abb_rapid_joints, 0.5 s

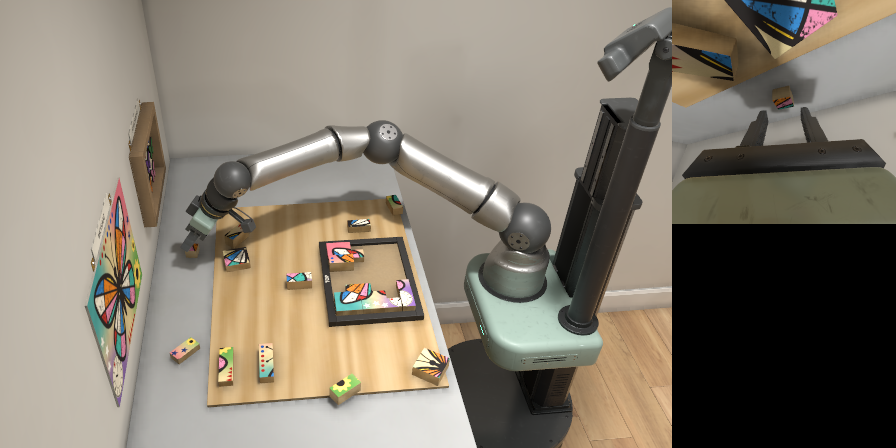R joints 32 65 73 62 -85 67 -127, 804 -67 50, 50 -19 -85, 36 93 0, 47. Torso joints 309. Base. Camera 597 1153 1066, -8 -77 -63, -100 10 1
MoveAbsJ [31.9,64.8,73.4,62.3,-85.4,67.3,-127.4], vmax, fine, tool0;
g_MoveTo 47.1;
Set_torso [308.6];
Set_base [0.0,0.0,0.0];

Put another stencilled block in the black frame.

MoveAbsJ [32.1,65.5,72.3,63.4,-85.9,65.8,-126.3], vmax, fine, tool0;
Set_base [0.0,0.1,0.0];
